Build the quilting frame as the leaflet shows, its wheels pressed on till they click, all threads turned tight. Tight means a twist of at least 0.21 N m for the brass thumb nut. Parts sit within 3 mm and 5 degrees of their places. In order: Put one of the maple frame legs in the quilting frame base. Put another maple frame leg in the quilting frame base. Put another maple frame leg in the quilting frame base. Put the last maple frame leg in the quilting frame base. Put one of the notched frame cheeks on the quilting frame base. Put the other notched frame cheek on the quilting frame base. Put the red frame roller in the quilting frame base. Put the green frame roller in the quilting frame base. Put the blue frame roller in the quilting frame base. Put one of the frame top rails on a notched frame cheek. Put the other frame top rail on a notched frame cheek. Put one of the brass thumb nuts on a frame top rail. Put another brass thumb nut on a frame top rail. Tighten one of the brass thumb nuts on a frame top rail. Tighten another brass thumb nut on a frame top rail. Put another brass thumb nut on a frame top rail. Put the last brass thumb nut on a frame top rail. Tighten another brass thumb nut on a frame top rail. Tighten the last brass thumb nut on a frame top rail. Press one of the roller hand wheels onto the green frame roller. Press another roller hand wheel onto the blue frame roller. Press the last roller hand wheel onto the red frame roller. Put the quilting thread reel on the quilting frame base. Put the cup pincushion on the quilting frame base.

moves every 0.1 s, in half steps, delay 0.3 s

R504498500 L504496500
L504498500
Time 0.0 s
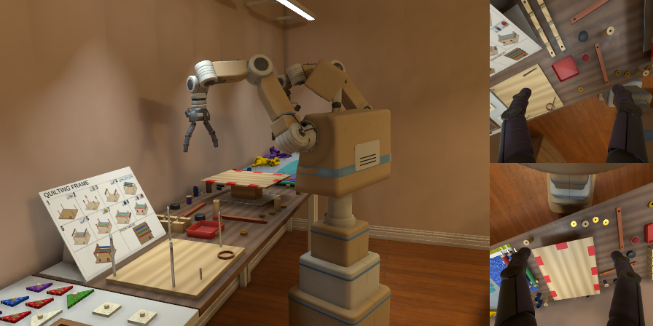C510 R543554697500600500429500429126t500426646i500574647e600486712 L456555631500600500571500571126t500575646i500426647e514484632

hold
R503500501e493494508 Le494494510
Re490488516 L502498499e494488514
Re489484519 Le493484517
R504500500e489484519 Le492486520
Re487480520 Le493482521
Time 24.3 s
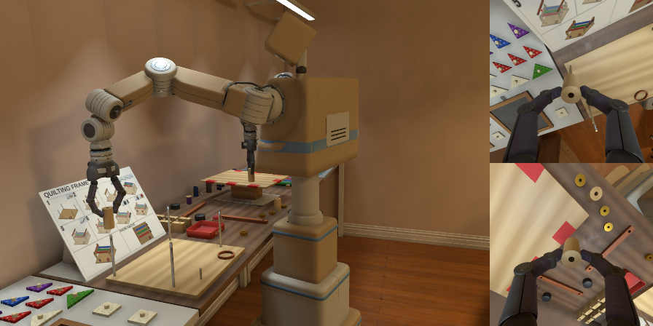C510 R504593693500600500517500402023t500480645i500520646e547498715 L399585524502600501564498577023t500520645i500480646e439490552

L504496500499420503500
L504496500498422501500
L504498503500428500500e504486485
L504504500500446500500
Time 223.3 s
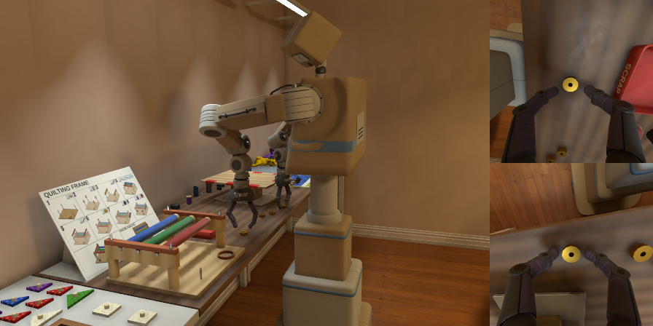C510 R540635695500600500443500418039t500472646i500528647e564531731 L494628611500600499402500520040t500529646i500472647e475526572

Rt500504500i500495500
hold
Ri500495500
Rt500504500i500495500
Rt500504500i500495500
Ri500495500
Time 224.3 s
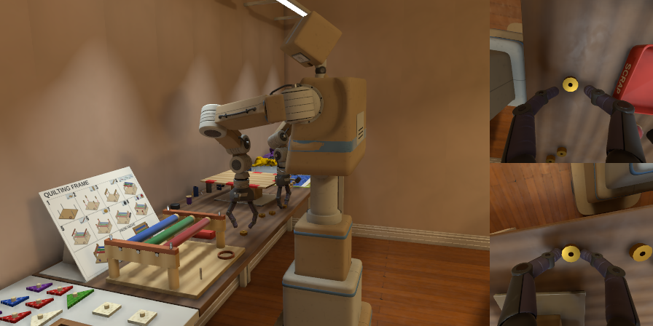C510 R540635695500600500443500418027t500477646i500521647e564531731 L494628611500600499402500520040t500529646i500472647e475526572

hold
Rt500521491i500471486
hold
hold
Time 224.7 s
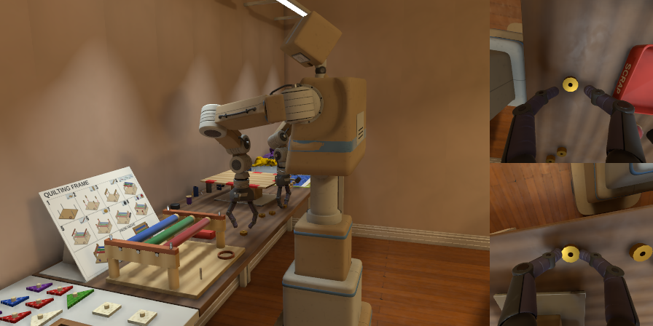C510 R540635695500600500443500418023t500479645i500518646e564531731 L494628611500600499402500520040t500529646i500472647e475526572

R502484499
R502470499
R499464498
R501470497
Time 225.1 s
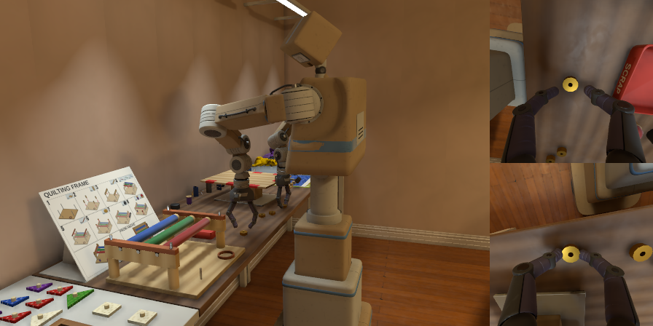C510 R540635695500600500443500418022t500479645i500518646e564531731 L494628611500600499402500520040t500529646i500472647e475526572

R501480497
hold
hold
hold
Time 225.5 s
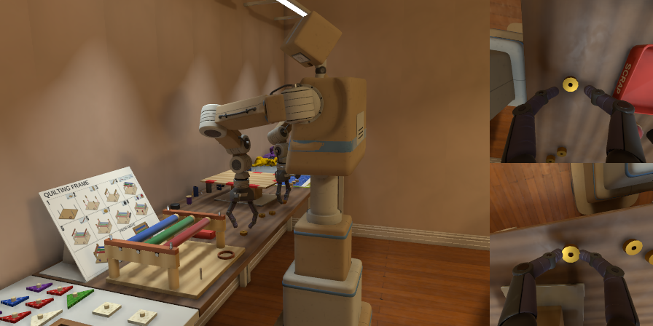C510 R540629695499600500443500418022t500479645i500518646e564528732 L494628611500600499402500520040t500529646i500472647e475526572

L501510497503508501500
L504524498503516501500
L503532496500512500500
L501528497
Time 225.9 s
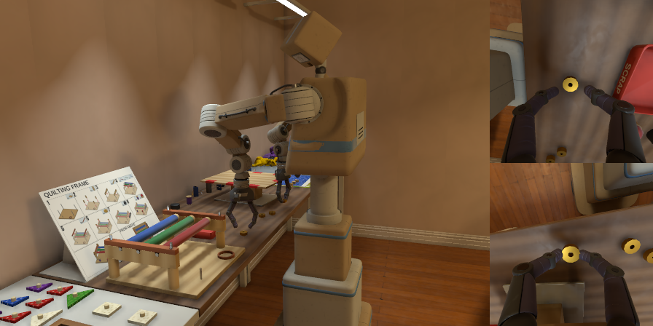C510 R541628695500600500443500418022t500479645i500518646e565527732 L494628611500600499402500520040t500529646i500472647e475526572

L501516497
hold
L501498497
hold
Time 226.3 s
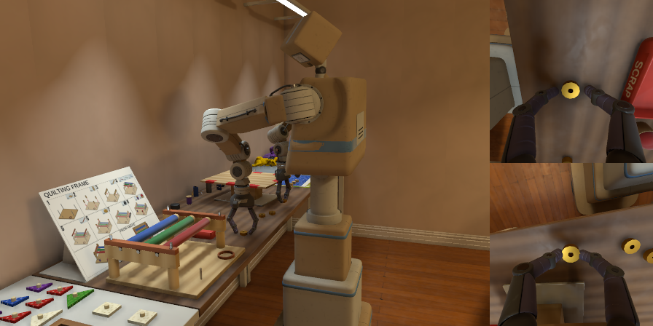C510 R541628695500600500443500418022t500479645i500518646e564527732 L494635611500600500404500527040t500529646i500472647e476530573

Lt500495500i500505500
hold
Lt500495500i500505500
Lt500495500i500505500
Lt500495500i500505500
Lt500495500i500506500
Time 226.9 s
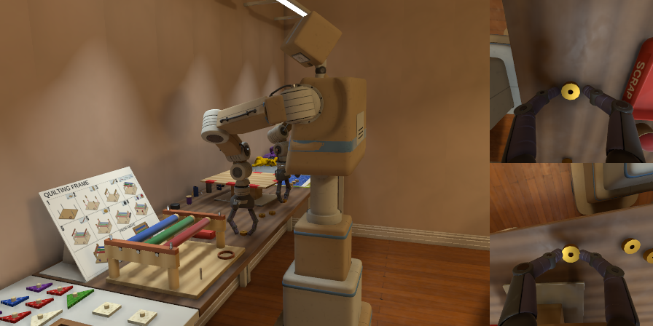C510 R541628695500600500443500418022t500479645i500518646e564527732 L494635611500600500404500527033t500525646i500475647e476531573

Lt500496499i500507498
Lt500488495i500518493
Lt500481491i500529486
Lt500479490i500531485
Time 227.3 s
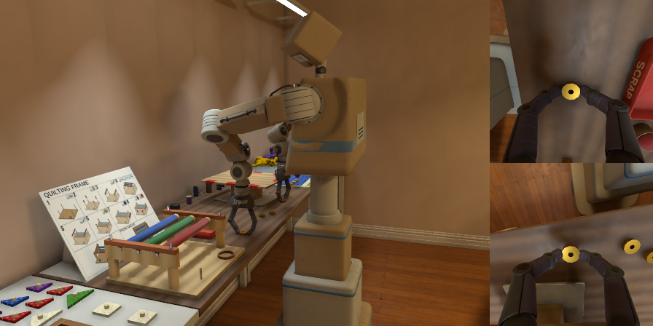C510 R541628695500600500443500418022t500479645i500518646e564527732 L494635611500600500404500527026t500521647i500478647e476531573

Lt500479491i500532485
hold
hold
R493478495500488500500 L496474495
